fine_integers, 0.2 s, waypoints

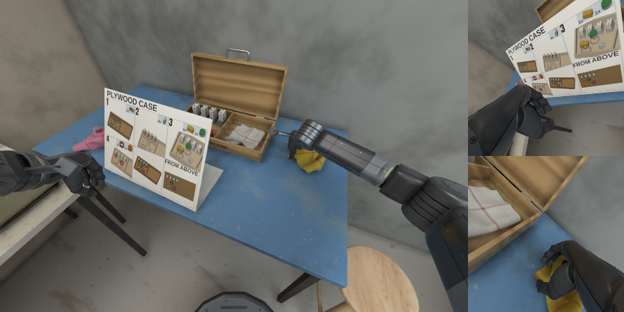R 642 -231 28, 7 -2 -100, 96 -26 7, 35, tips 15 22 124, 24 72 125, 7 72 125, -10 40 66, -21 39 60. L 373 342 177, 0 0 -100, -100 -8 0, 17, tips 15 -31 124, 21 -63 125, 4 -63 125, -13 -63 122, -28 -65 109. Base. Head 0 42. Camera 114 1 560, 69 0 -72, 0 -100 0
64190,-23149,2756,24505,18773,645,3546,1494,2164,12385,2375,7219,12531,666,7202,12514,-985,4022,6591,-2129,3925,5965,37277,34167,17661,23125,-21240,71,1673,1512,-3085,12398,2105,-6254,12540,392,-6263,12512,-1260,-6267,12173,-2778,-6453,10915,0,0,0,-6,7324

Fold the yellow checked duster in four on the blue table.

64215,-23240,1605,24476,18760,671,3517,1508,2154,12387,2371,7241,12498,663,7209,12510,-989,4030,6530,-2067,3952,5888,37285,34179,17654,23134,-21246,80,1750,1504,-3008,12476,2099,-6303,12521,440,-6336,12584,-1281,-6230,12173,-2771,-6460,10913,1,4,1,-17,7328
